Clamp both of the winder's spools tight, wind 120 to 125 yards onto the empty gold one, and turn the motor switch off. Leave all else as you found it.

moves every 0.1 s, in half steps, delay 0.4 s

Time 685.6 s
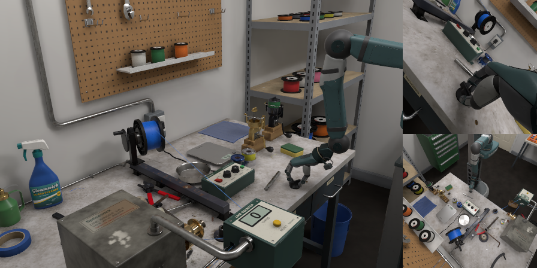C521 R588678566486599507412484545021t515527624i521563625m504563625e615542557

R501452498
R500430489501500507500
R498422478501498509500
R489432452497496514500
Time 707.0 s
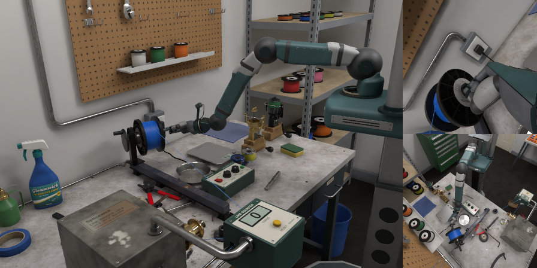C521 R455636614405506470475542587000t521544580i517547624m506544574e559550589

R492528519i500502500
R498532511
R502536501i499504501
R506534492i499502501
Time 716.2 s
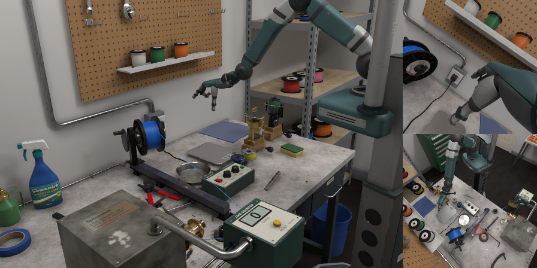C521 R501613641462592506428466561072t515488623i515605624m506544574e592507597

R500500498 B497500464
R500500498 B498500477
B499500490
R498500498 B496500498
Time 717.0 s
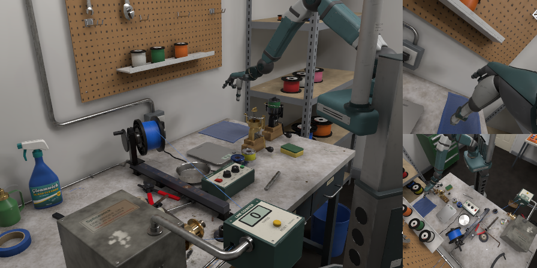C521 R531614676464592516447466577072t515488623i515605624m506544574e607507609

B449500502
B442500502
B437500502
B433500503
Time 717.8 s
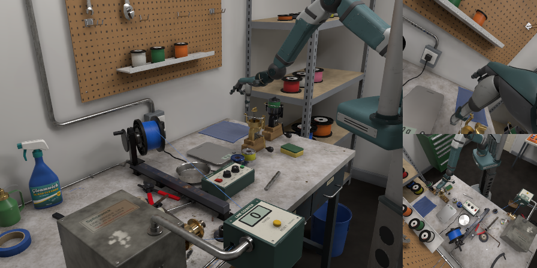C521 R540613644464592516446466577072t515488623i515605624m506544574e617507578

B438500503
B444500503
B451500502
B460500502
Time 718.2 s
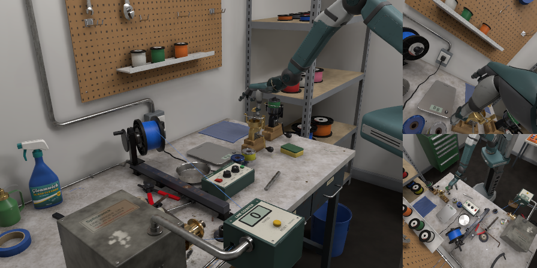C521 R548613615464592515445466576072t515488623i515605624m506544574e625507550

B469500502
B479500501
B490500500
hold
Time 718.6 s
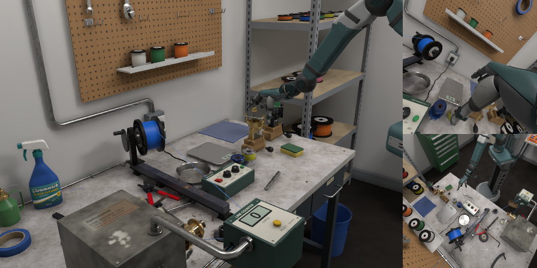C521 R555613590464592515445466576072t515488623i515605624m506544574e632507526

hold
R485510496505492493500t500508501i500492501
R472518484512484486500t500511501i500489501
R455532478518474480500t500515501i500487501
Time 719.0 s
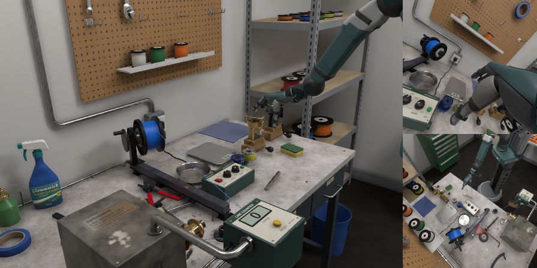C521 R557613581464592515444466576072t515488623i515605624m506544574e635507517

R445540477521468473500t500512500i500487500
R438544472524464471500t500512500i500487500
R438544470525462473500t500513500i500488500
R437544468525462475500t500513500i500488500
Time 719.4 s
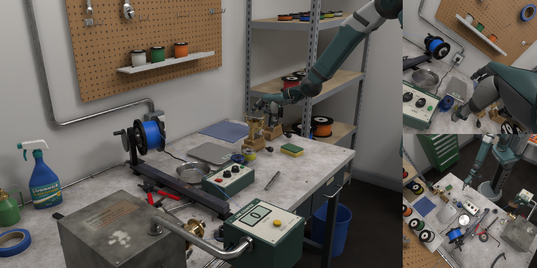C521 R555615580467593517438466571061t515495624i515597625m506544574e633508517

R440544470525462475500t500511500i500495500
R440546470525462475500t500503500i500495500
R439546468525462477500t500502500i500497500
R439552468525462475500t500498500i500499500
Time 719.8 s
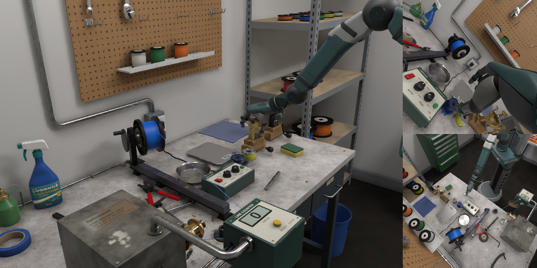C521 R543625575481595526417471547038t515510624i515582625m506544574e625517516

R444560469523462475500t500505499i500494499m500500499
R452574474515468474500t500502500i500499500m501500500
R463580483507478475500t500507499i500493499m500500499
R479568491499488480500t500499500i500501500m500500501
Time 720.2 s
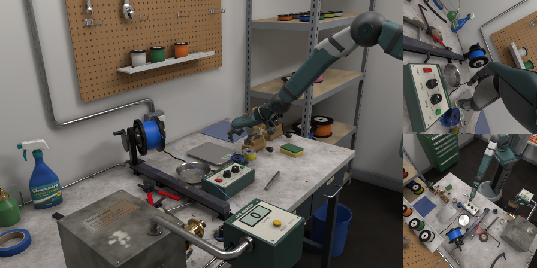C521 R530634570490591539403482517025t515519625i516574625m506544574e617528514

R491550495496494486500t500499500
R497526496
R500510498
hold
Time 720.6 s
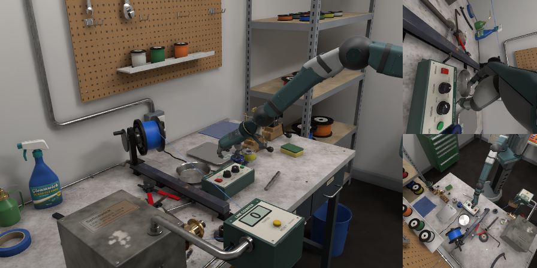C521 R521649565497588548400501493020t515522624i516571625m507544574e610545513

hold
hold
hold
R500498498
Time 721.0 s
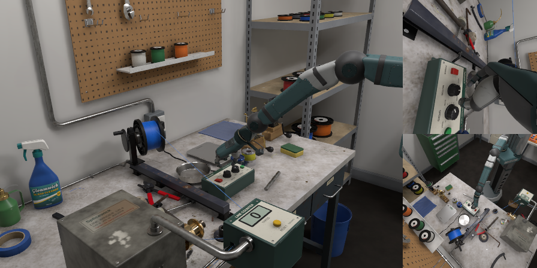C521 R519656565502588547401507490021t515521624i516572625m506544575e609553513

hold
hold
R500500500
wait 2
R500516500
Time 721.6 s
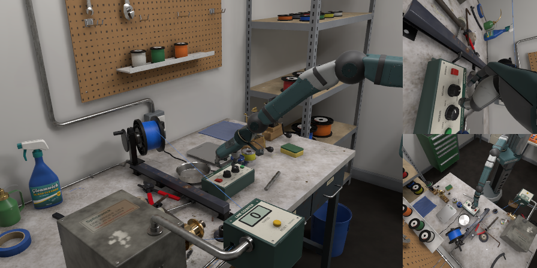C521 R519656564501588547401507490021t515521624i516572625m506544575e609552513

R500534500
R500542500
R500536500
R502522500500500500500
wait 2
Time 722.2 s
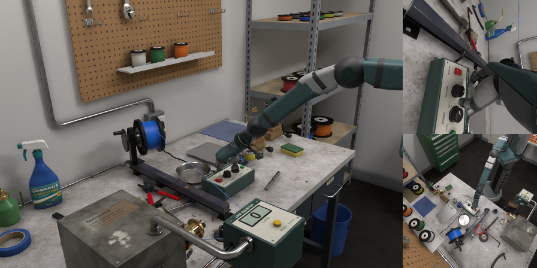C521 R519660564502589547401507491021t515521624i516572625m506544575e609556513

hold
Rt500510500i500491500
Rt501510499i501492499m500500499
Rt500503500i500498500
Rt500506499i500495499
Rt502523493i503479493m500500498
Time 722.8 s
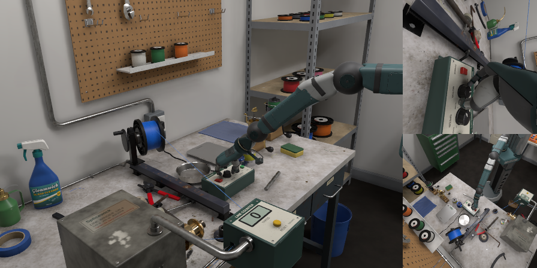C521 R519664564502589546401507491021t515521624i516572625m506544575e609560513

Rt504538484i506465484m500500497
R498498500496504499500t505542480i506462480m500500497
R498498502488512500500t505542480i507462480m500500497
R499496504480524501500t505542479m500500497
R499496506472532502500m500500497
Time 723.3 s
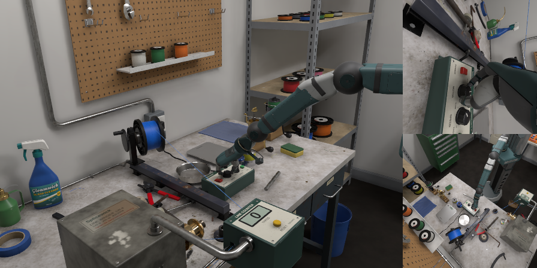C521 R520664564502589546401507491013t515527624i516565625m506544573e609560513

R497496508470538502500t507542479m500500497
R499496508468542504500
R499496508471544506500t509542480i507464481m500500497
R499498508471544508500t509540481i507465482m500500497
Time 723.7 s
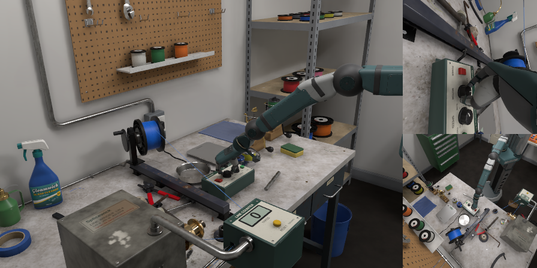C521 R519664564507593536400507502012t513527624i515564624m507544569e609562513

R501498508473546510500i507466483
R501498508475546511500t508539482i506467484m500501498
R503498506476544513500t507538482
R503498506478544517500t507538483i506468485
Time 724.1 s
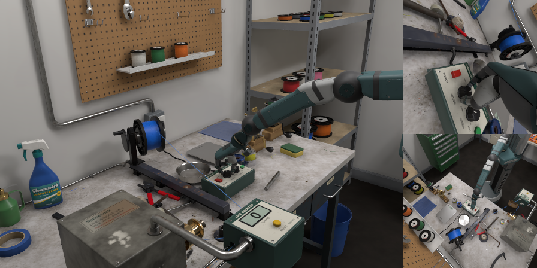C521 R519664564511599512405507530012t512527624i516564624m507544565e610568514

R503500504482538514500t507537483
R502500502485530512500
R500500502491518509500t507538483
R498500500497508504500t507539482i506467484
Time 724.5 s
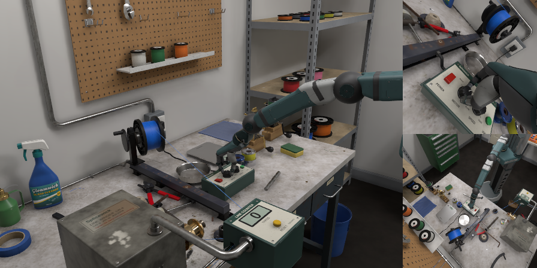C521 R520664565503600492419507558012t513527624i516564624m507545563e611569516

hold
hold
hold
hold
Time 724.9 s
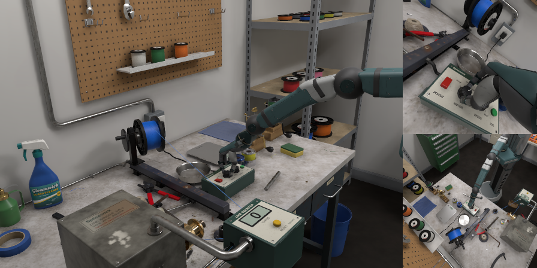C521 R520664565493598483430507571013t515527624i516564624m507545563e611565517

Rt506538483i506468485
hold
hold
Rt503520494i502483494
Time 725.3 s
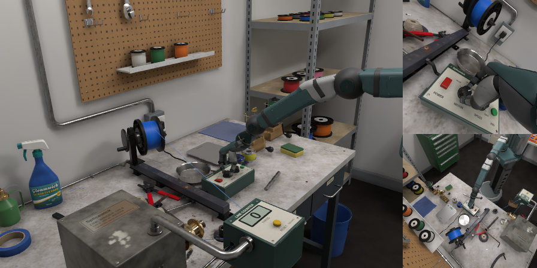C521 R520664565493598483430507571013t515527624i515564624m507545563e611565517

Rt499500500i499500500
Rt500498500i500502500
Rt500497499i500504500
Rt500494499i500507500m500500502
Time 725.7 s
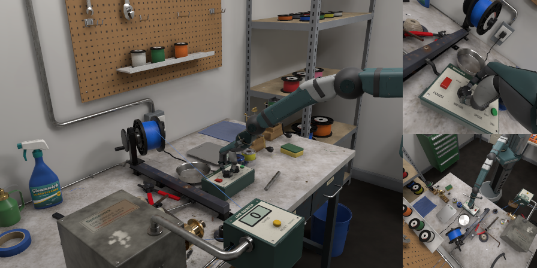C521 R520664565493598483430507571013t515527624i516564624m507545563e611565517

Rt501496500i500507501m500500506
Rt501498500i500503501
Rt501502500m500500506
R502490500502496498500m500499505
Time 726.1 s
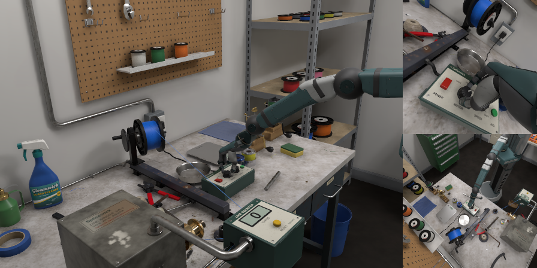C521 R520664565492598483430507571019t514522624i515567624m507545563e611566517

R500474498508486497500t500502500m500499505
R500466500516476496500m500500502
R507468505521468493500m500500502
R513476510527462490500
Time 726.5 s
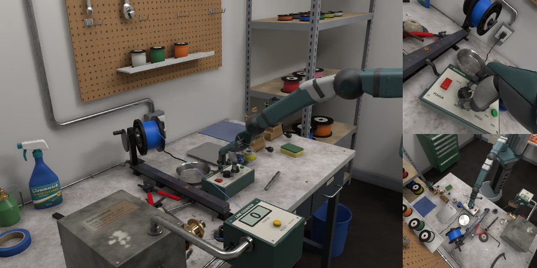C521 R520664565493598483430507571023t515520624i515571625m507544570e611566517

R516488516529460488500
R518498518529460488500
R520502518531460488500
R520502518531460488500
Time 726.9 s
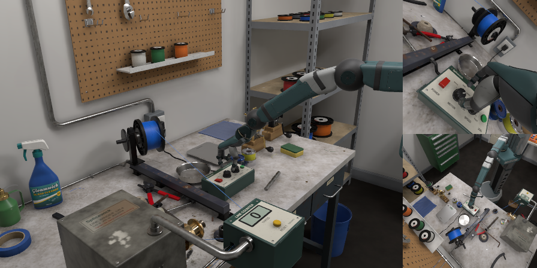C521 R521658566499600495418502557021t515521624i515571625m507544574e611559517

R523500519531462488500
R520508516529464488500
R513522510527466488500
R508534503523472489500
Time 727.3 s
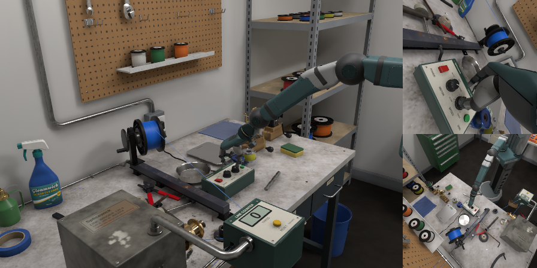C521 R525657571506598518405500531021t515521624i515571625m507544574e612555518

R504534499517478492500
R502526500512486496500
hold
R500502500502498500500
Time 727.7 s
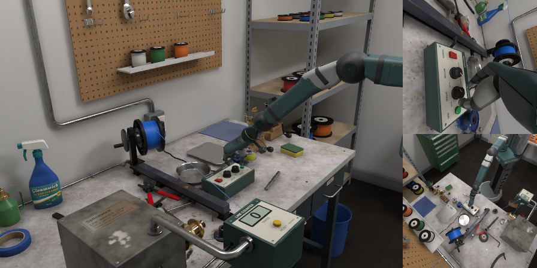C521 R528660574506592539400504506021t515521624i515571625m507544574e612554518

hold
hold
hold
hold
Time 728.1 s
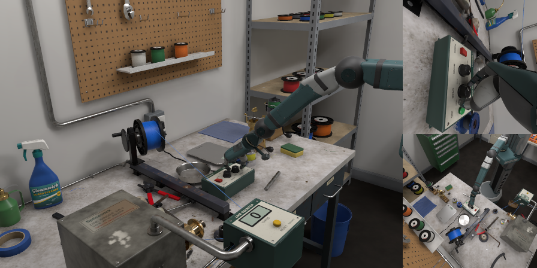C521 R528664574505589546400507498021t515521624i515571625m507544574e612558518

Rt500508500i500495500
Rt500510500
Rt500504500i500495500
Rt500498500i500495500
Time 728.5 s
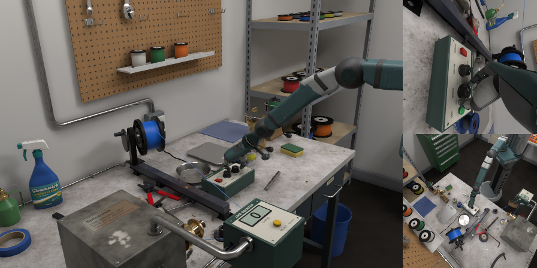C521 R528664574505588546400507497021t515521624i515571625m507544574e612558518

Rt501511497i502488497m500500499
Rt502529490i504473490m500500497
Rt505543480i507462480
Rt505543479i507462479m500500497
